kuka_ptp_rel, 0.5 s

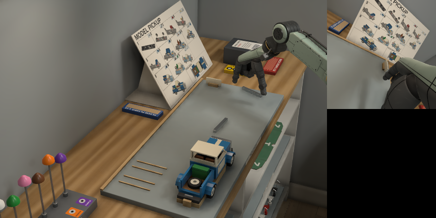R joints 22 -2 107 6 -69 -12, 543 -146 82, 0 -3 -100, 98 -19 0, 76, tips 19 -9 148, 19 120 150, 8 53 89, -13 48 80. Torso joints 771. Camera -189 1366 937, 51 -70 -50, -81 -59 -2

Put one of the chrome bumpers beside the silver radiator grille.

PTP_REL {A1 6.48, A2 4.35, A3 -6.84, A4 4.54, A5 1.58, A6 -4.66}
GRIP(75.5)
